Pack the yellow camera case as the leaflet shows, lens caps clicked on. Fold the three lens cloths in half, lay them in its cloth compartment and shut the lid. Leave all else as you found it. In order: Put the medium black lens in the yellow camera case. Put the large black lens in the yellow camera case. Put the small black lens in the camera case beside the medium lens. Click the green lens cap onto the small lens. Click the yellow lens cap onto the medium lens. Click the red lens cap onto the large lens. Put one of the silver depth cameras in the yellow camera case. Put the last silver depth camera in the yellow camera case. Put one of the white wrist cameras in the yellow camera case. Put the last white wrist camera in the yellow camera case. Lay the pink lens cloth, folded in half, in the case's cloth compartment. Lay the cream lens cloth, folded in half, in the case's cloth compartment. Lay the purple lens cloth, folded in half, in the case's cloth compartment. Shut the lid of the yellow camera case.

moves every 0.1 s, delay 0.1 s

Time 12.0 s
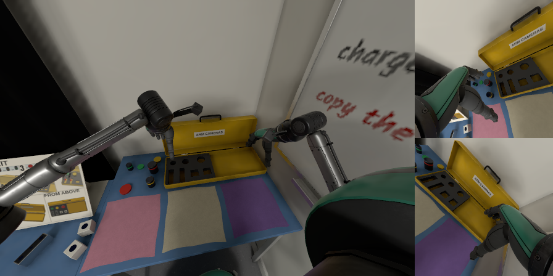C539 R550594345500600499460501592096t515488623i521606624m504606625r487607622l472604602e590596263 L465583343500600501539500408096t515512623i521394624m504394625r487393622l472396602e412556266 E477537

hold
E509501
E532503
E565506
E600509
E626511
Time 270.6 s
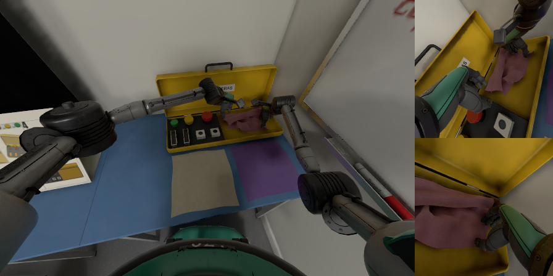C552 R573633381499600494520506598043t515518625i521576625m504575625r487576621l472578609e571584275 L520607372507599512450514415034t515478624i521429626m504428625r488428622l472427609e436552297 E500546

R500505499
R500505499
Rm500501501
Ri499500501
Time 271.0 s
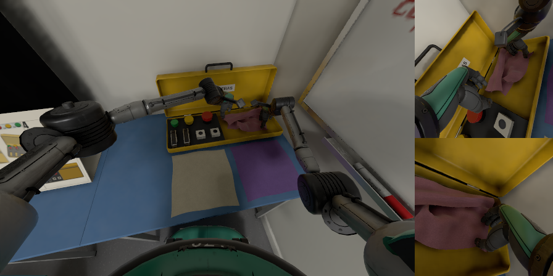C552 R574633381499600495520505598042t515518625i521575625m504574625r487576621l472578609e572584275 L520606372507599512450514415034t515478624i521429626m504428625r488428622l472427609e436552298 E500546

Ri499501501m500502501
Rt500503500i500499501m500500501r500498500l500498500
Rt500505499i500499500m500499500r500493500l500494500
Rt500510498i500496499m500498499l500494500
R500506498t500501500i500499500m500499500r500497500l500497500
Rt500506499i500496500m500498500r500498500l500497500
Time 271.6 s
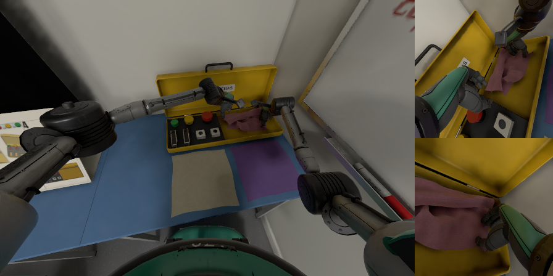C552 R573633381499600496520504598036t515523624i521573625m504573625r487571621l472573609e572585275 L520606372507599512450514415034t515478624i521429626m504428625r488428622l472427609e436552297 E500546

Rt501512498i500492499m500496500r500498500
Rt502520495i500489498m500494499
Rt501517495i500490498m500494499r500497500l501497500
Rt501511497i500492499m500495500r500496500l501496500
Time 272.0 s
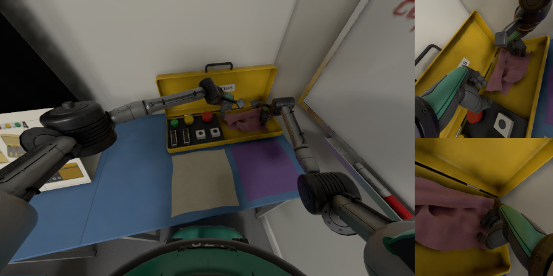C552 R573633381499600496520505598018t516535622i521566624m504569624r487568621l472570609e571585275 L520606372507599512450514415034t515478624i521429626m504428625r488428622l472427609e436552297 E500546

Ri500494499m500496500r500495500l500495500
Rt500503500r500496500l500496500
Rt500504499i500495499m500497500r500496500l500496500
Rr500497500l500497500
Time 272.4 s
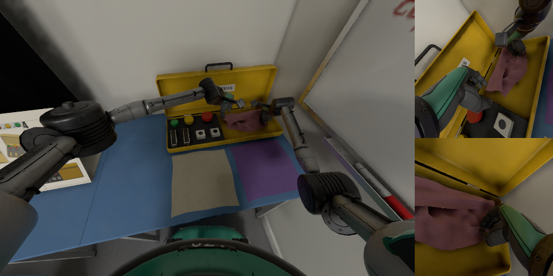C552 R573634381499600495520505598002t517544620i521560623m504563623r487563621l472565609e571585275 L520606372507599512450514415034t515478624i521429626m504428625r488428622l472427609e436552297 E500546

Rt500505498i500494499m500497500r500497500l500497500
Rt501506498i499493499m500497500r500497500
R500504499l500498500
Rt501505499r500498500l500498500
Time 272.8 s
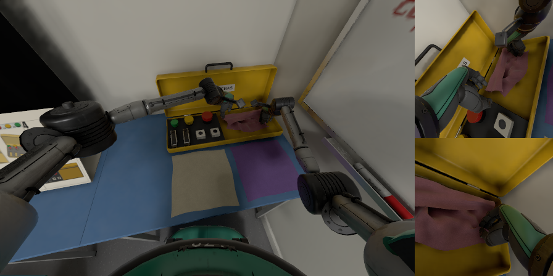C552 R573633381499600495520505598000t516544620i521559624m504561624r487560621l472562609e571584275 L520606372507599512450514415034t515478624i521429626m504428625r488428622l472427609e436552297 E500546

Rt501503500i500495499m500498500r500498500l500497500
Rt501500501i500497499m500499500r500498500
Rt500498502i500498500m500499501r500498500
Rt500496502i500499500m500500501l500499500
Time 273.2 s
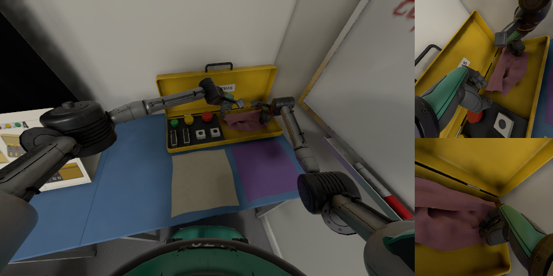C552 R573633381499600495520505598001t515543621i521558624m504559624r487557621l472558609e571584276 L520606372507599512450514415034t515478624i521429626m504428625r488428622l472427609e436552297 E500546

Rt500496502r500499500l500499500
Rr500498500l500498500
Rt500497501i500501501
Rm500500501
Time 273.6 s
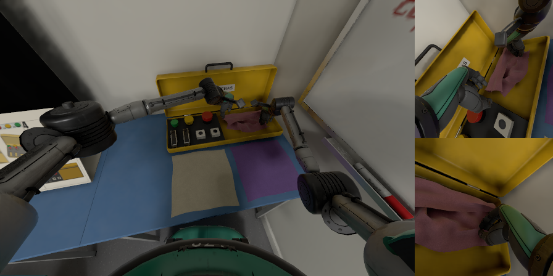C552 R573633381499600495520505598003t515539623i521556624m504559624r487555621l472557609e571584275 L520606372507599512450514415034t515478624i521429626m504428625r488428622l472427609e436552297 E500546

hold
Rr500499500l500499500
hold
Rt500502499i501500500
Rt501509497i500496499m500498499
Rt502516494i500493497m500496498
Rt502517493i499492497m500496498
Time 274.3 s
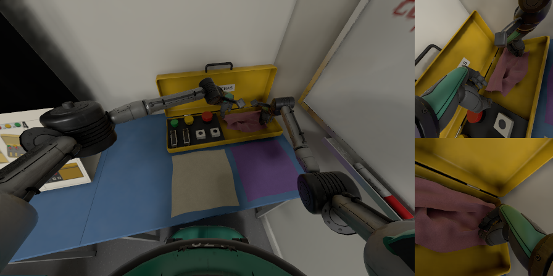C552 R573633381499600495520505598001t515540623i521555624m504557624r487553621l472555609e571584275 L520606372507599512450514415034t515478624i521429626m504428625r488428622l472427609e436552297 E500546

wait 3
Ri500492497
R500503498
R500500498
R500496499t502515494m500496499
R500492500
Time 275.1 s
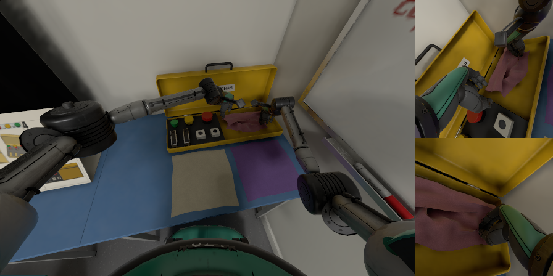C552 R573633381499600494520506598000t515542622i521555624m504557624r487553621l472555609e571585275 L520607372507599512450514415034t515478624i521429626m504428625r488428622l472427609e436552297 E500546

R501488499501500500500i499491497r500499500
R503483494505501499500t502515494m501495498l500499500
R505480489508502498500t502515494
R505478487510503498500t502514494i499490496r500499500
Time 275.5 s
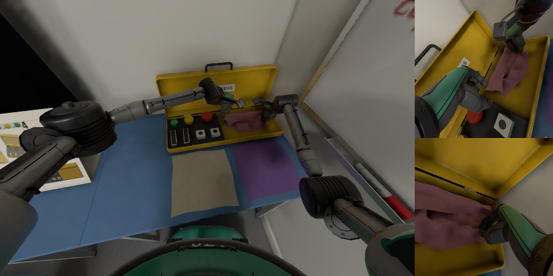C552 R574627379500600499521501598000t515544622i521556625m504555624r487553621l472555609e573586273 L520606372507599512450514415034t515478624i521429626m504428625r488428622l472427609e436552297 E500546

R505477488510503498500l501499500
R505477488510502498500e510509479
R505478488510502497500
R505479488510502497500
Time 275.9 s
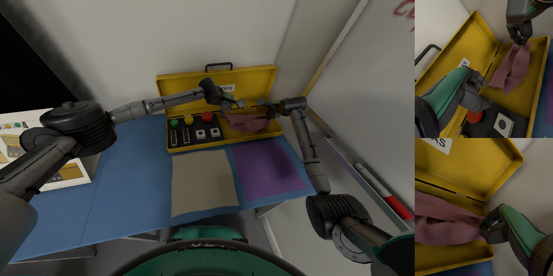C552 R576618375503599514524486596000t515544622i520556625m504555624r487552621l473554609e576591264 L520607372507599512450514415034t515478624i521429626m504428625r488428622l472427609e436552297 E500546

R505481490508502498500
R503489494
R501497498501501500500
R500500500
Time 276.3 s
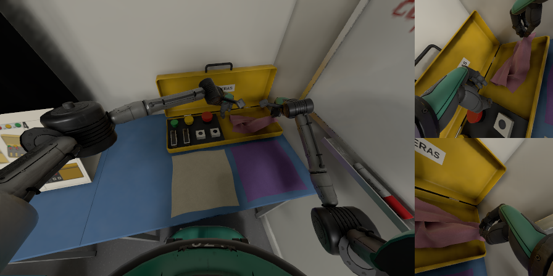C552 R578612372506597523526476594000t515544622i520556625m504555624r487552621l473554609e578594257 L520607372507599512450514415034t515478624i521429626m504428625r488428622l472427609e436552297 E500546

hold
hold
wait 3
L504507497498499501500t500495500i500506500m500504500r500504500l500504500
L507514495497497501500t500490500i500511500m500510500r500510500l500510500
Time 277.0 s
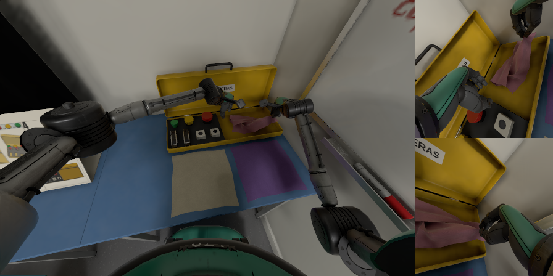C552 R578612372506597523526476593000t515544622i520556625m504555624r487552621l473554609e578594257 L520607372507599512450514415034t515478624i521429626m504428625r488428622l472427609e436552297 E500546

L509518493497497502500t500498500i500502500m500501500r500506500l500506500
L508518494497496502500t500491498i500505498m500503499r500507500l501506500
L508518494497497502500t500498500i500504500m500504500r500503500l501503500
L508518494497497502500t500497500i500505500m500505500r500504500l500504500e514503500
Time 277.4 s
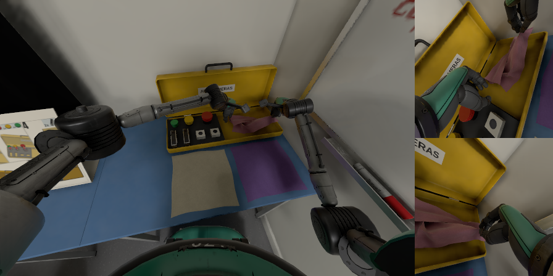C552 R578612372506597523526476593000t515544622i520556625m504555624r487552621l473554609e578594257 L524614370504600507454508412020t515469624i521436625m504433625r488437622l472435610e443555297 E500546

R499498500 L507517494497496502500t500499501m500504501
R499497501499500500500 L508516494497496502500t500499500i500502500m500501500
R498495501 L508518493497497502500t501490497i500506498m500503499
R498495501499500501500 L508517494497497501500t500499500i500501500m500501500
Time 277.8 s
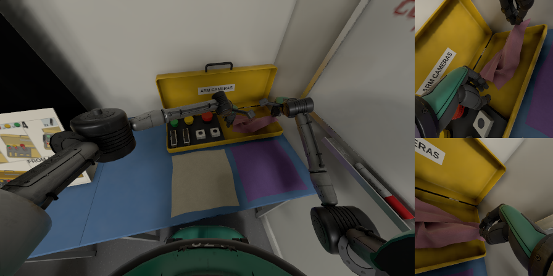C552 R578611372506597522526477594000t515544622i520556625m504555624r487552621l473554609e578594258 L527621367501600503457503410014t515468624i521440625m504438626r488440622l472438610e447556296 E500546

R498496500498500501500 L511513498498498501500t500493498i500503499m500503499
R499496500 L514509502t499504502i500497501m500501501
L515507504t499502501
L514507504
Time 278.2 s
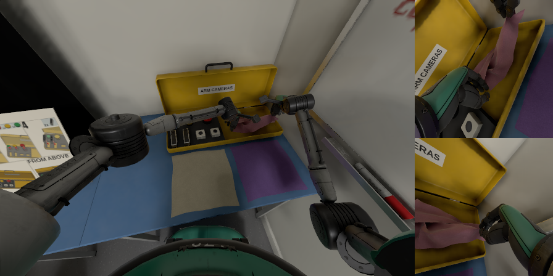C552 R577609372506598520527479594000t515544622i520556625m504555624r487552621l473554609e578593259 L531627366500600500460499408005t515462623i521443625m504441625r488440622l472438610e455558295 E500546

L514507504
L513507504t500501500
L509507502m500500499
L504507501
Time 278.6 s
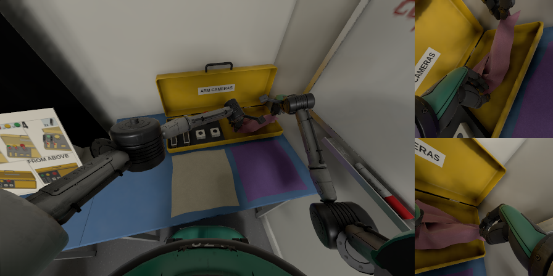C552 R577609373506598520527479594000t515544622i520556625m504555624r487552621l473554609e577593260 L537630368500600499460499408010t515466624i521441625m504441626r488440622l472438610e466559292 E500546

L500507501
L500506501
L500504500
hold
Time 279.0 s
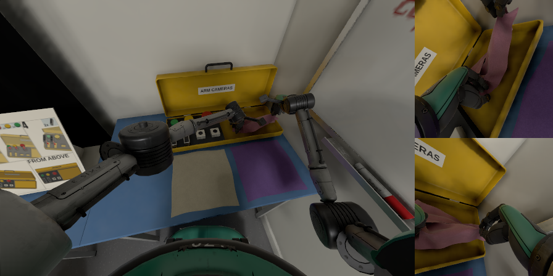C552 R577609373506598520527479594000t515544622i520556625m504555624r487552621l473554609e578593260 L538633369500600500460500408010t515466624i521442625m504441625r488440622l472438610e469559291 E500546

hold
L497504497i500498500
L495504495i500497501
L493504493
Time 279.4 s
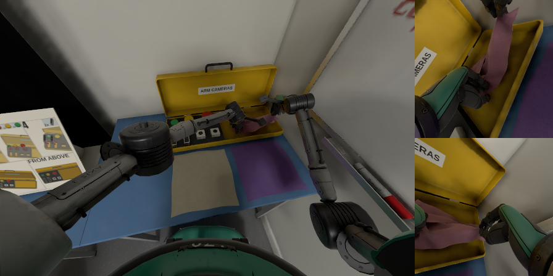C552 R577609373505598520527479594000t515544622i520556625m504555624r487552621l473554609e577593260 L538633369500600500460500408010t515466624i521441625m504441625r488440622l472438610e469559291 E500546

L492504492t501500501
L492504492
L492504492
L493505492t500501500
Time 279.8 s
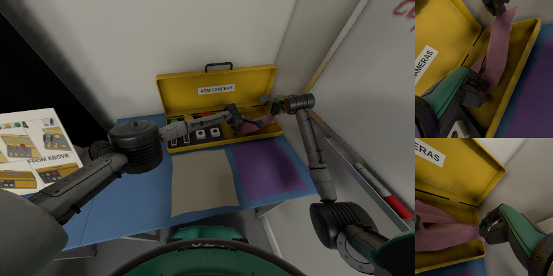C552 R577609373505598520527479594000t515544622i520556625m504555624r487552621l473554609e578593260 L536632366500600501460501408011t515466625i521439626m504441625r488440622l472438610e462561293 E500546

L493505492i501501500e488500502
L492505492
L492505493t499501500
L495505495i500501500
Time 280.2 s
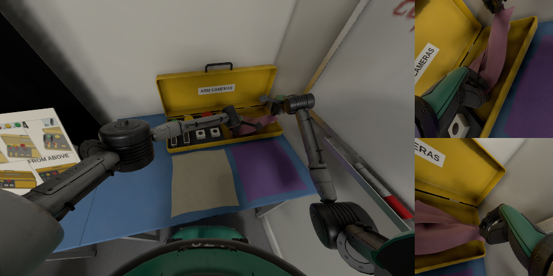C552 R577609373505598520527479594000t515544622i520556625m504555624r487552621l473554609e577593260 L534633363500600501460501408011t516466625i522439626m504441625r488440622l472438610e457561294 E500546

L497504497
L497500500
L497495502i499501500
L498490503
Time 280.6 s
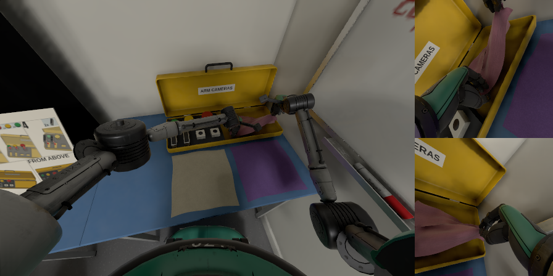C552 R577609373505598520527479594000t515544622i520556625m504555624r487552621l473554609e577593260 L532632362500600500460500408011t515466625i522440626m504441625r488440622l472438610e455561294 E500546

L500487503
L500491501
hold
hold
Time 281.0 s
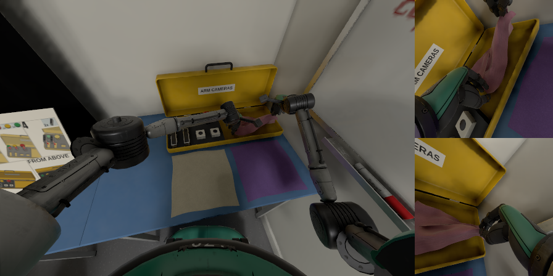C552 R577609373505598520527479594000t515544622i520556625m504555624r487552621l473554609e577593260 L532628363500600500460500408011t515466625i521441626m504441625r488440622l472438610e454559295 E500546

hold
hold
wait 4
R498500500 L502500500499502500500t500502500i500498500m500498501r500498500l500498500
R497501499 L503501501499505500500t500507500i500492500m500492501r500493500l500492500
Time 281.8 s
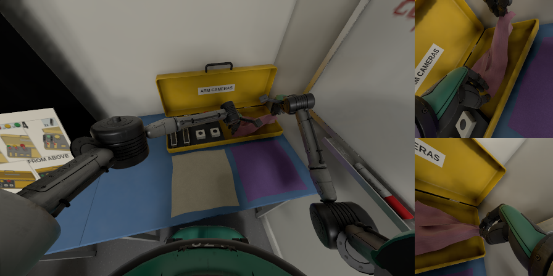C552 R577609373505598520527479594000t515544622i520556625m504555624r487552621l473554609e577593260 L532628363500600500460500408011t515466625i521441626m504441625r488440622l472438610e454559295 E500546

R496501499 L504501501499506501500t500511500i500488500m500488501r500490500l500488500
R496501499 L504501500499506501500m500490500r500490500l501491500
R496500499 L505500500498507500500r500494500l501495500
R497501499 L504501500498506500500
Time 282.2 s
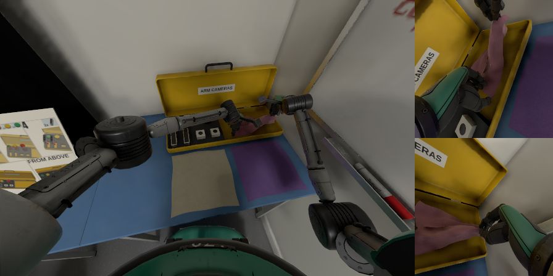C552 R576610372505598520527479594000t515544622i520556625m504555624r487552621l473554609e577593259 L534629363499600498453498412030t515475625i521430626m504430626r488431622l472428610e456559294 E500546

R497501499 L504501500499506501500
R497501499 L504501500499506501500
L503501500498506501500
R499500500 L504501500498506501500
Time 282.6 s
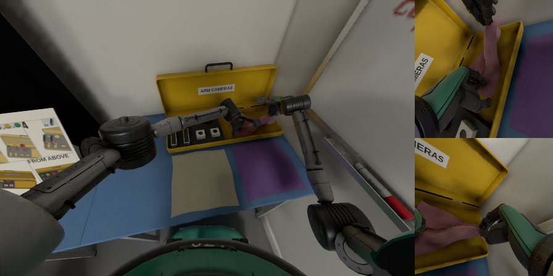C552 R574610372505598520527479594000t515544622i520556625m504555624r487552621l473554609e576594259 L535630363497600496445495417034t515477625i521429626m504428626r488428622l473427610e459559294 E500546

L503502500
L502503501
L501503503
L502501505
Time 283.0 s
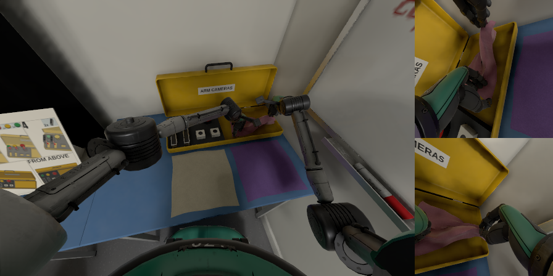C552 R574610372505598520527479594000t515544622i520556625m504555624r487552621l473554609e576594259 L536631364496600495441493420034t515477625i521429626m504428626r488428622l473427610e462559293 E500546

L503500506
L503499505
L501499503
hold
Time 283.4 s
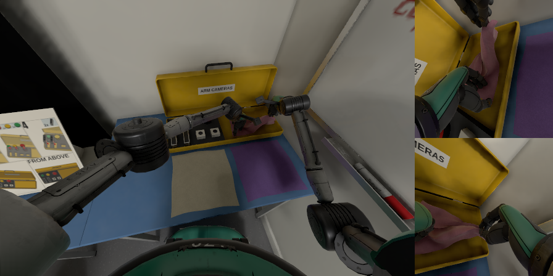C552 R574610372505598520527479594000t515544622i520556625m504555624r487552621l473554609e576594259 L537631366496600495441493420034t515477625i521429626m504428626r488428622l473427610e467558292 E500546

hold
hold
L500502500500501500500
L500504500
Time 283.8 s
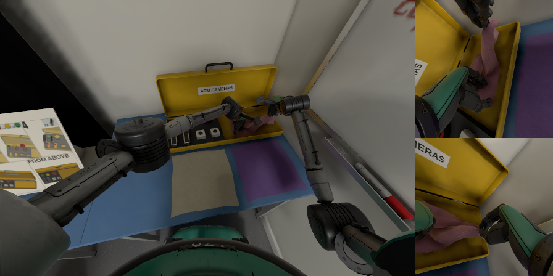C552 R574610372505598520527479594000t515544622i520556625m504555624r487552621l473554609e576594259 L537631366496600495441494420034t515477625i521429626m504428626r488428622l473427610e467558292 E500546

L501504500
L501504500
L501505499
L500507499
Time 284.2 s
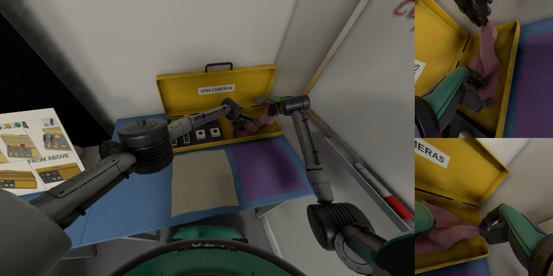C552 R574610372506598520527479594000t515544622i520556625m504555624r487552621l473554609e576594259 L538632367496600495440494420033t515477625i521430625m504429625r488428622l473427610e469558291 E500546

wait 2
Li501497501
hold
Lt500498500i501498501r500503500l500501500
Li501499501m500501501r500502500l500502500
Lt500496500i501501501m500502501r500503500l500501500
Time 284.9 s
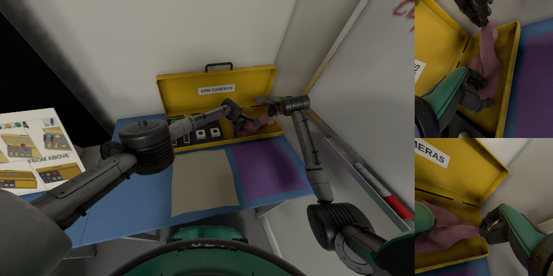C552 R574610372506598520527479594000t515544622i520556625m504555624r487552621l473554609e576594259 L538632367497600496440495420031t515477625i521431625m504430625r488429622l473427610e470558291 E500546

Lt501496499i500501500m500501500r500505500l500506500
Lt501490498i500504499m500502499r500506500l500507500
Lt500499500i499500500m500501500r500504500l500503500
Lt500494499i500503500m500502500r500503500l500504499
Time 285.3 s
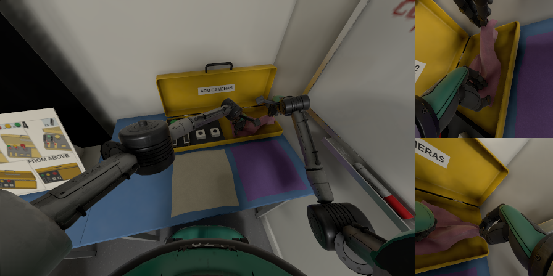C552 R574610372505598520527479594000t515544622i520556625m504555624r487552621l473554609e576594259 L538633367497600496440495420021t516470623i521435624m504433624r488435622l473433610e470558291 E500546

Lt501489497i500506499m500503500r500502500
Lt502481494i500509498m500505499r500502500
Li500508498r500502500l500502500
Li500505499m500503500r500503500l500502500
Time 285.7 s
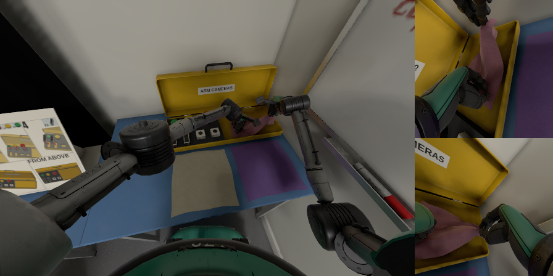C552 R574610372505598520527479594000t515544622i520556625m504555624r487552621l473554609e576594259 L538633367497600496440494420001t517457620i521442623m504438623r488438622l473436609e470559291 E500546

Lt500497499m500502501r500503500l500503500
Lt498513505i500495503m500499503r500499500l500499500
Lt499508504i500496502m500497502r500501500l500501500
Lt499512504i500495502m500498502r500498500l500498500
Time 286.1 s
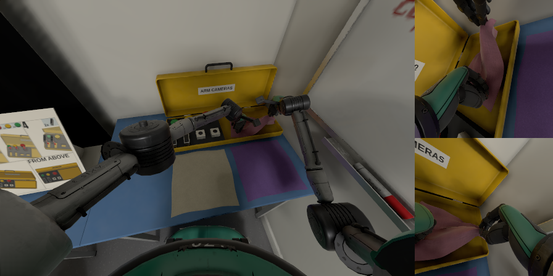C552 R574610372505598520527479594000t515544622i520556625m504555624r487552621l473554609e576594259 L538633367496600495440494420002t516459622i521443623m504441624r488439622l473437609e470559291 E500546

Li500495502m500498502
Li500495502m500498502
Li501494503m500497502
Li501493502
Li501492502m500496502
Li501492502m500496502
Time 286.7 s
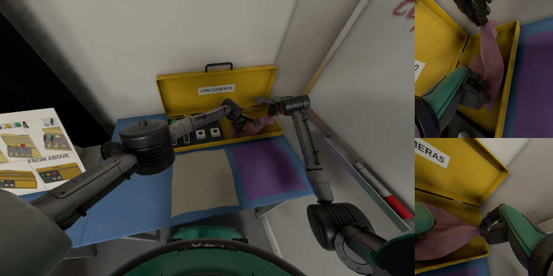C552 R574610372506598520527479594000t515544622i520556625m504555624r487552621l473554609e576594260 L538633367497600495440494420012t515468624i521441624m504440625r488438622l472436609e470558291 E500546

Li500492502
Li500492502m500495502
L499504499i500491503
L498501499
L498499499m499496502
L498497500i501494501
L499497499t500506500i501489500m500495499r500494500l500494500
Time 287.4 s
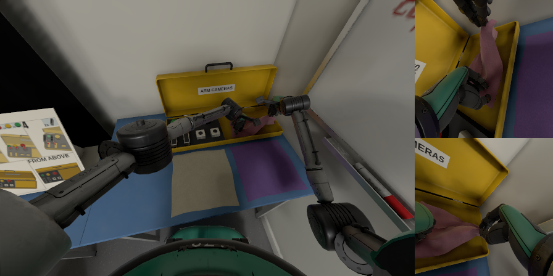C552 R574610372505598520527479594000t515544622i520556625m504555624r487552621l473554609e576594259 L537632366496600495440494420017t515468624i521436627m504436626r488438622l472436609e468558292 E500546

Lt500511500i500487499m500491499r500490500l500489500
L499499498501500499500t500513501i499492499m501490499r500489500l500487500
L498499499i499498499r500491500
L498500499501500499500t500505500r500495500
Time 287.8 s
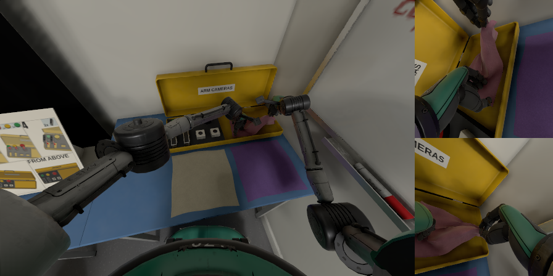C552 R574610372505598520527479594000t515544622i520556625m504555624r487552621l473554609e576594259 L537631366497600495440494420036t515477624i521423626m504428626r488429622l472426609e466559292 E500546

L499500498501500499500
L498500498e493498503
L499499498501500499500
L499499499
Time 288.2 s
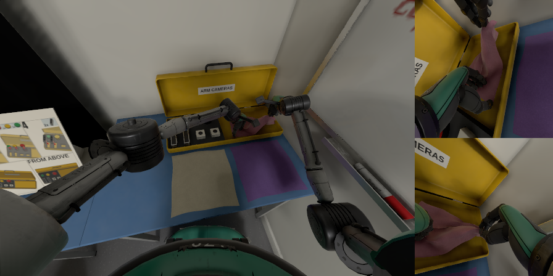C552 R574610372505598520527479594000t515544622i520556625m504555624r487552621l473554609e576594259 L537631365498600497440496420042t515482624i521425626m504425626r487424622l472422609e462558293 E500546

L498501499501500499500
L499500499
hold
hold
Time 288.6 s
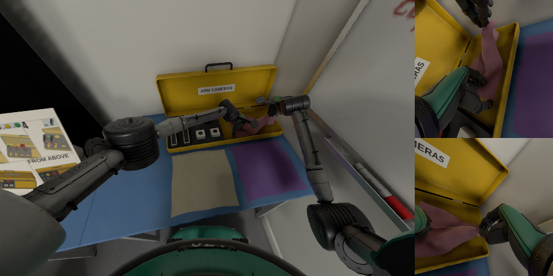C552 R574610372505598520527479594000t515544622i520556625m504555624r487552621l473554609e576594259 L536631365499600498440498420042t515482624i521425626m504425626r487424622l472422609e460559293 E500546

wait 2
L500502500
L500504500
L500505499
L500505499
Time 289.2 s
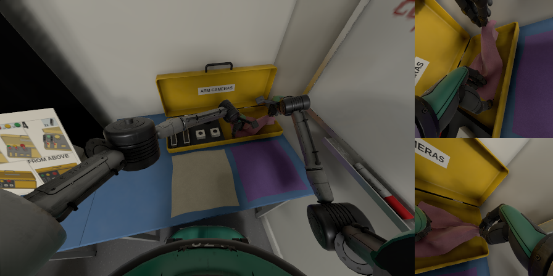C552 R574610372505598520527479594000t515544622i520556625m504555624r487552621l473554609e576594259 L536632365499600498440498420042t515482624i521425626m504425626r487424622l472422609e461559293 E500546

L500506499
L500508499m499500500
hold
L499508499
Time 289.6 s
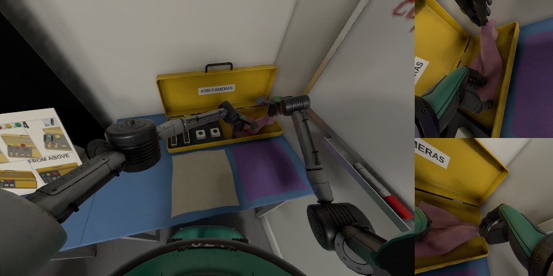C552 R574610372506598520527479594000t515544622i520556625m504555624r487552621l473554609e576594260 L537633365500600499440499420041t515482624i520426625m504426625r487424622l472422609e462560293 E500546

Li501499500m500498500
Lm500498501
Lt500497500i501500501m500500501r500502500l500502500
Lt500492499i500503500m500501500r500506500l500506500
Lt501484497i500507499m500503499
Lt501480495i500510498m500505499r500505500l500505500
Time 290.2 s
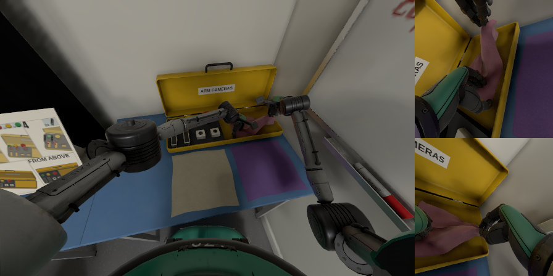C552 R574610372506598520527479594000t515544622i520556625m504555624r487552621l473554609e576594260 L537633366500600500440500420038t515479624i521427625m504427625r488426622l472424609e462560293 E500546

Li500509499m500505500r500503500l500503500
Lt501491498i500507500m500505500r500504500l500504500
Li500504500m500504501r500504500l500504500
Lt500500501r500504500l500504500
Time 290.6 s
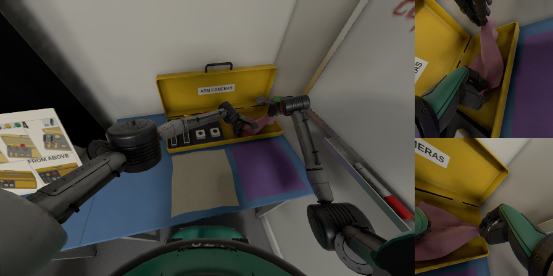C552 R574610372505598520527479594000t515544622i520556625m504555624r487552621l473554609e576594259 L537633365500600499440500420010t516460620i520437623m504433623r488432622l472430609e462560293 E500546

Lt499502502i500501501m500502501r500504500l500504500
Lt499503502i500499501r500504500l500504500
Lt500501501i500500501m500501501
Lt500498500i500501501m500502501r500503500l500503500
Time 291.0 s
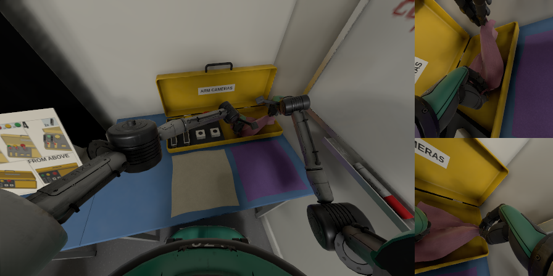C552 R574610372505598520527479594000t515544622i520556625m504555624r487552621l473554609e576594259 L537633365500600499440499420008t516462622i520440623m504437623r488438622l472436609e462560293 E500546

Lt500495498i500502500
Lt501490497i500505499m500503500r500502500l500502500
Lt501493498r500503500l500503500
Lt500498500i500502500
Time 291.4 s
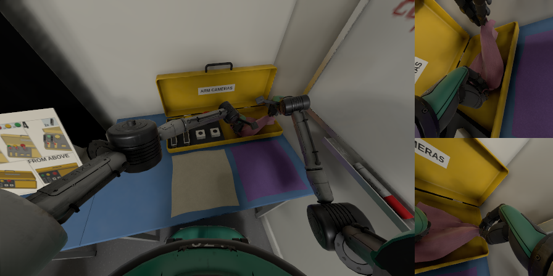C552 R574610372505598520527479594000t515544622i520556625m504555624r487552621l473554609e576594259 L537633365500600499440499420000t516457620i520443623m504441623r488440622l472438609e462560293 E500546

Lt500502501i500500501m500500501
Lt500504501i500499501r500501500
Lt499505502m500499501r500501500l501501500
Lt499505502i500498501
Lt499504502i500497502r500501500
